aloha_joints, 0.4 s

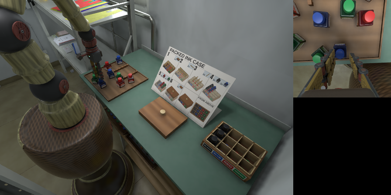R joints -60 -8 40 119 -1 30 41, 215 316 107, 1 -1 -100, 35 -94 1, 38. Torso joints 263. Base. Camera 231 -543 715, 23 66 -72, 94 -35 -2
[-1.047, -0.142, 0.691, 2.072, -0.022, 0.518, 0.713, 0.29, 0.263, 0.000, 0.000, 0.000]

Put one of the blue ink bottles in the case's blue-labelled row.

[-1.052, -0.136, 0.690, 2.065, 0.005, 0.517, 0.696, 0.29, 0.263, 0.000, 0.000, 0.000]
